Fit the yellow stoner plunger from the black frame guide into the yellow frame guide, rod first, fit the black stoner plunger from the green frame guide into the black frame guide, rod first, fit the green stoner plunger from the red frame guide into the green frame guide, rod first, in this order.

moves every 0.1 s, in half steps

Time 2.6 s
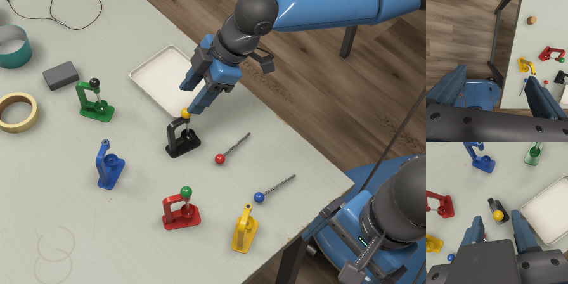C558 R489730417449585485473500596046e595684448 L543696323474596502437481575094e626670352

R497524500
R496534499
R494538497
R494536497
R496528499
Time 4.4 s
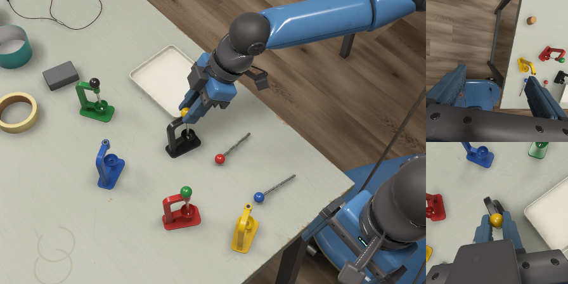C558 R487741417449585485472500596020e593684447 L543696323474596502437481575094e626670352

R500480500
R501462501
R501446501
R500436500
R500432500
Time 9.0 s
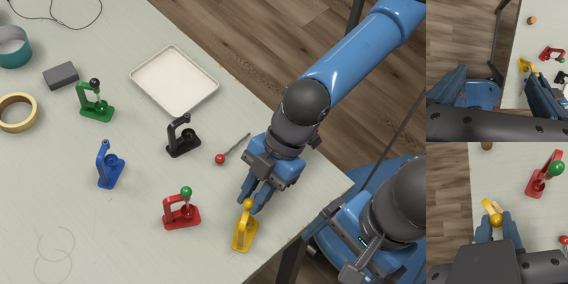C558 R516741367463585462428500570020e593684446 L542696323474596502437481575094e626670352

hold
R500500500
hold
hold
hold
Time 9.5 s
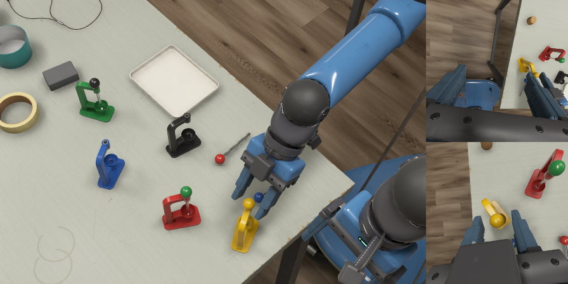C558 R516742367463585462428500570046e593684446 L543696323474596502437481575094e626670352

hold
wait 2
R501486501
R503472506
R504452510
R500438517501504499500
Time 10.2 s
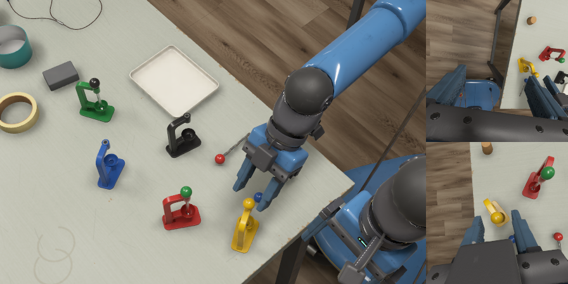C558 R516734368463585462428500570046e594684447 L542696323474596502437481575094e626670352

R479444533501510499500
R455460549501514499500
R436480560501518499500
R424494569501522499500
R419500572501522499500
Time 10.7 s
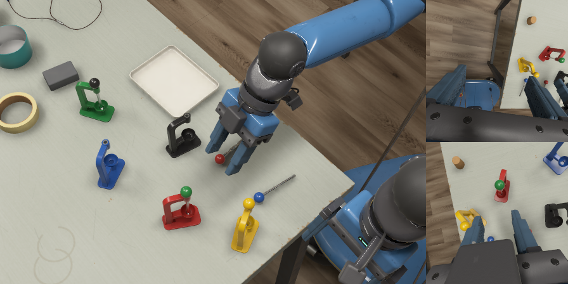C558 R501726384459586469440500580046e592684446 L543696323474596502437481575094e626670352

R419500572501522499500
R420500570501524499500
R420500570501524501500
R419500572501522501500
R420500573501522501500
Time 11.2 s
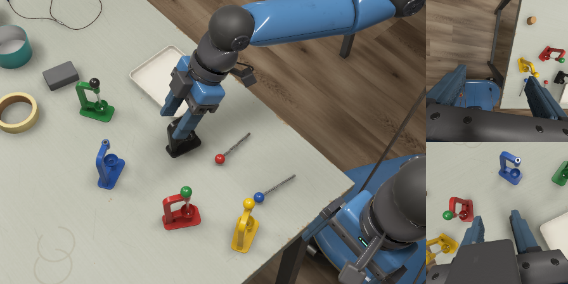C558 R479726403454586479458501591046e582683443 L543696323473596502437481575094e626670352

R420500573501524501500
R420500570501524501500
R420498570500522503500
R419498572500522503500
R422500572500522503500
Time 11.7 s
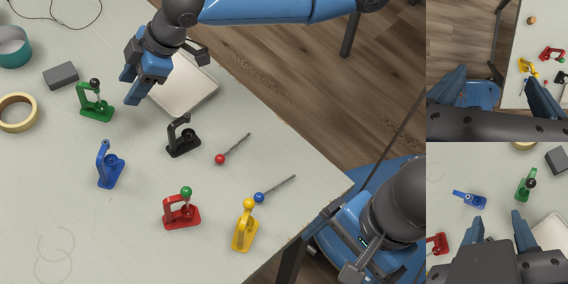C558 R457727423450586489479500598046e567680443 L543696323474596502437481575094e626670352

R423500570500522503500
R429510562500520503500
R438520552500514503500
R461526532501508501500
R482522513
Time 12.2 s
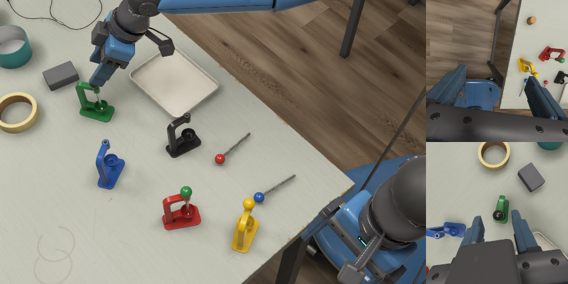C558 R442731436447585496492500600046e552673445 L542696323474596501437481575094e626670352

R496512501
R501502499499500501500
hold
hold
R496510499500500500488
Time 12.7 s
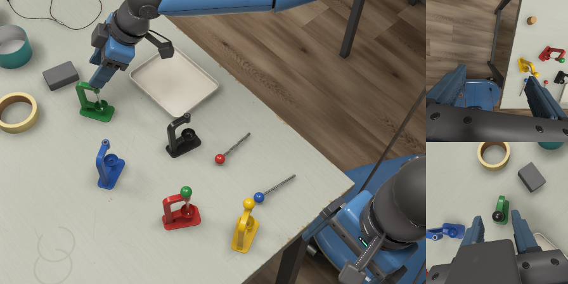C558 R441732436447585495492500600046e551673445 L543696323474596502437481575094e626670352

R494522497
R493534499
R493540499
R496532499
R496518499
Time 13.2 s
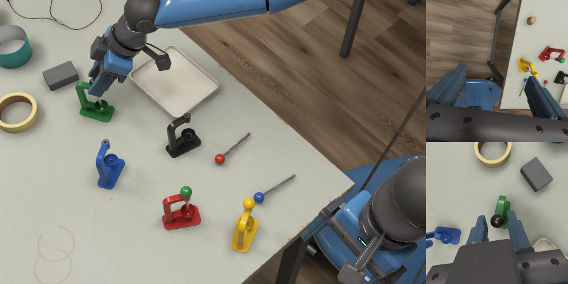C558 R439741436447585495492500600034e548671444 L542696323474596502437481575094e626670352

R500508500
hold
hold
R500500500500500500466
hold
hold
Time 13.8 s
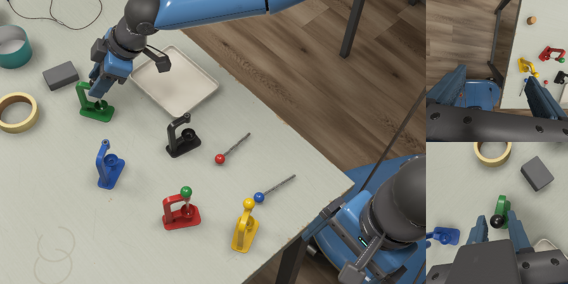C558 R439742436447585495492500600034e547670444 L543696323474596502437481575094e626670352

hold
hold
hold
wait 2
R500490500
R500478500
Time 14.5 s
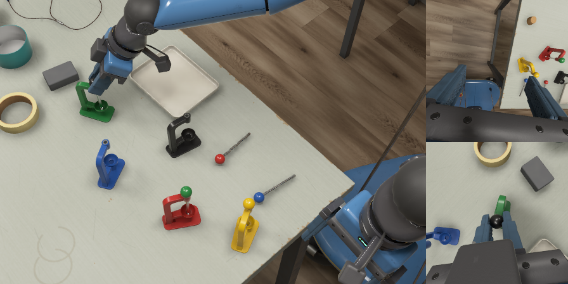C558 R439741436447585495492500600020e547671444 L542696323474596502437481575094e626670352

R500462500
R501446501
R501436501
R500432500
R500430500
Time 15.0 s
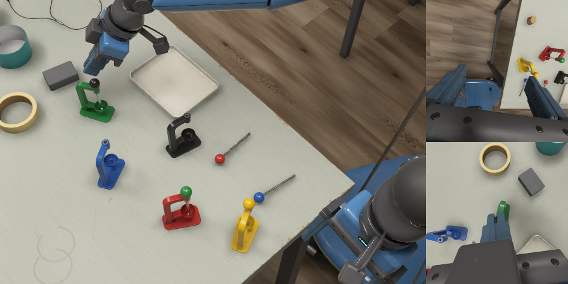C558 R439727436447585495492500600000e550672444 L543696323474596502437481575094e626670352

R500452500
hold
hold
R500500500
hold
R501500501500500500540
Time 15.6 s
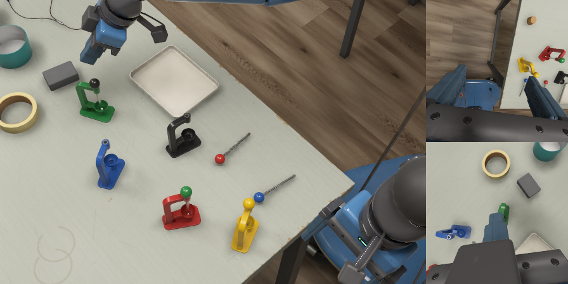C558 R439721436447585495492500600000e550672444 L542696323474596502437481575094e626670352

R506510500500500500540
R508520500500500500540
R511536500500500500540
R511548500500500500527
R507542499
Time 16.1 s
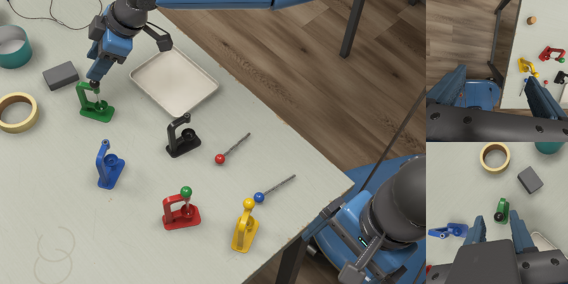C558 R441728436447585495492500600046e552673445 L543696323474596502437481575094e626670352

R501526499
R500512500
hold
hold
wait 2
R497510500500500500488
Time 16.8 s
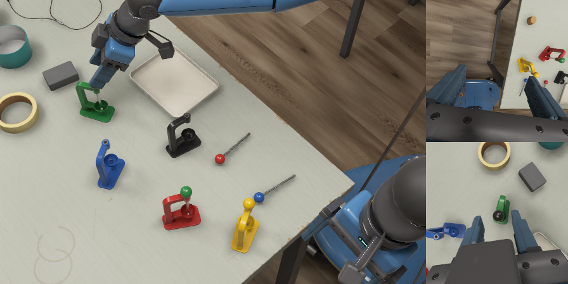C558 R441732436447585495492500600046e552673444 L543696323474596502437481575094e626670352

R494522500
R492534500
R492540500
R494534500
R496520499
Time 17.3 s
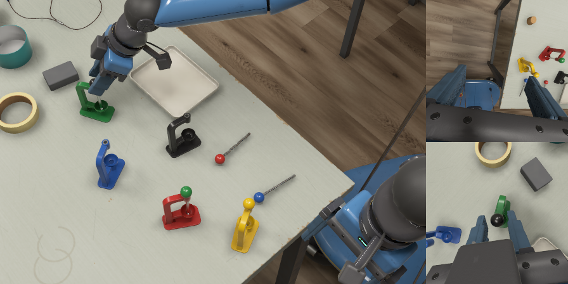C558 R439741435447585495492500600034e548671444 L542696323474596502437481575094e626670352

R499510499
R500502500
hold
R501498501500500500466
hold
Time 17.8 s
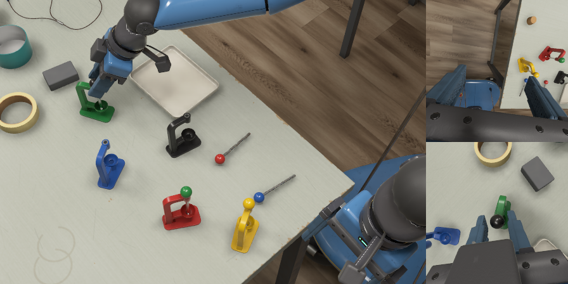C558 R439742435447585495492500600034e547670444 L543696323474596502437481575094e626670352

hold
hold
hold
hold
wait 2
R500490500
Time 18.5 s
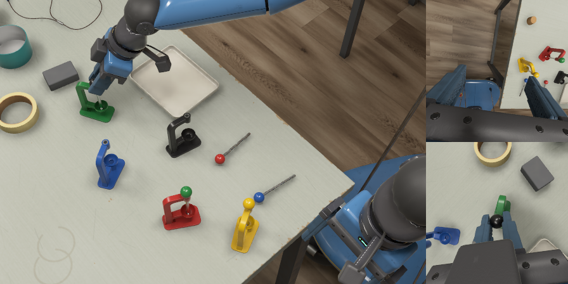C558 R439742435447585495492500600020e547671444 L543696323474596502437481575094e626670352

R500480500
R500462500
R500446500
R500436500
R500430500
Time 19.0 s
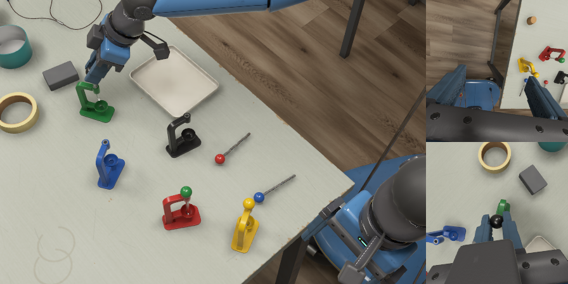C558 R439730435447585495492500600020e549672444 L542696323474596502437481575094e626670352

R500430500
R503432500
R518440493500498500500
R538452484500494500500
R566472475500490500500
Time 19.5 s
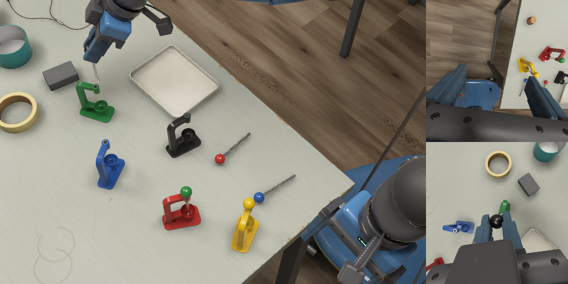C558 R443713434447585494490500599020e553674444 L542696323474596502437481575094e626670352

R590488465500490500500
R603498461500488500500
R604500459500486500500
R603502461499486499500
R600504461499488499500
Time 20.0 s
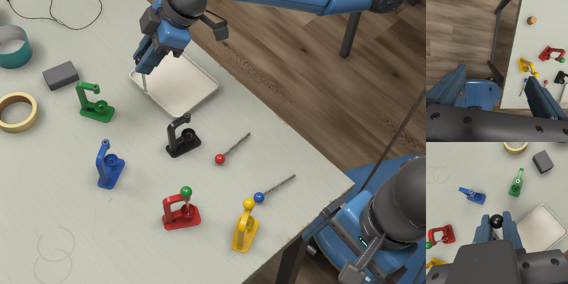C558 R470712424448585488479500598020e576682445 L543696323474596502437481575094e626670352

R593514462500488500500
R579524468500490500500
R549530481
R521528493
R506518497500498500500
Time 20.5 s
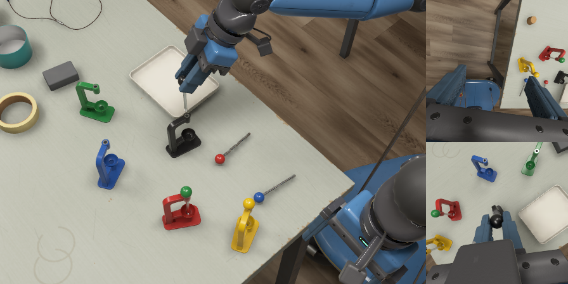C558 R487717417449585485473501596020e592684447 L543695323473596502437481575094e626670352

hold
R500500500
hold
hold
hold
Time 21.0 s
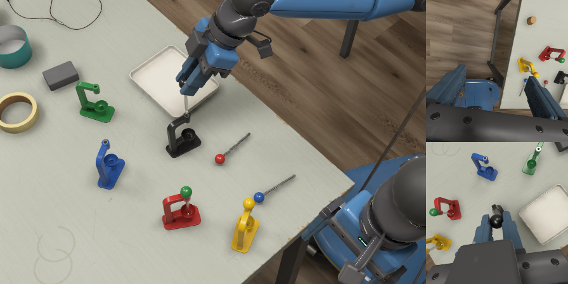C558 R487718417449585485472500596020e592684447 L543696323474596502437481575094e626670352

hold
R500498500
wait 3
R501504501
R501508501
R500510500
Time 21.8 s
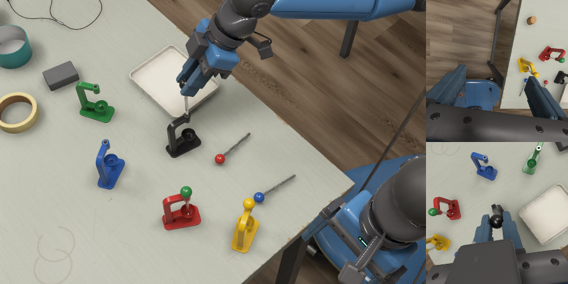C558 R487719417449585485472500596020e593684447 L543696323474596502437481575094e626670352

R500510500
R500510500
R500510500
hold
hold
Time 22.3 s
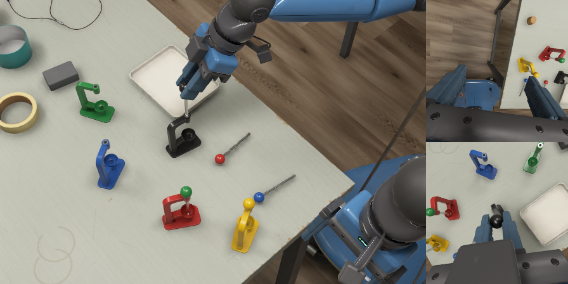C558 R487722417449585485472500596020e593684447 L542696323474596502437481575094e626670352

hold
R501510501
R501522501
R500540500
R501558499
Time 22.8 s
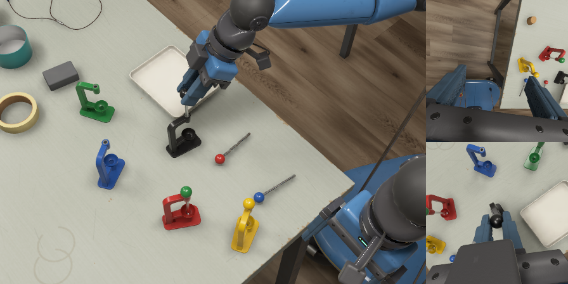C558 R487728417449585485472500596020e593684448 L543696323474596502437481575094e626670352

R501566499
R501562501
R501546501
R501528501
R500516500
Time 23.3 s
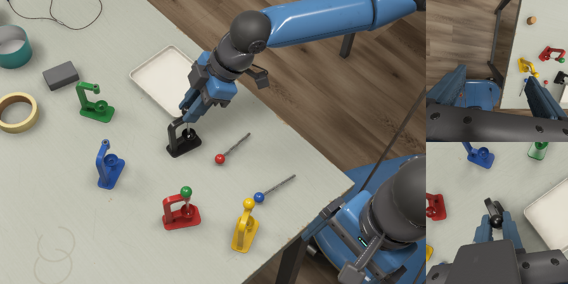C558 R487741417449585485472500596020e594684448 L542696323474596502437481575094e626670352

R500508500500500500526
hold
hold
hold
R500498500
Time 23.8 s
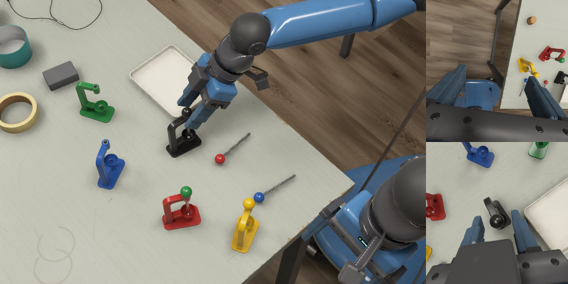C558 R487742417449585485472500596046e593684448 L542696323474596502437481575094e626670352

hold
hold
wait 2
R503488500
R506472500
R510450498500498500500
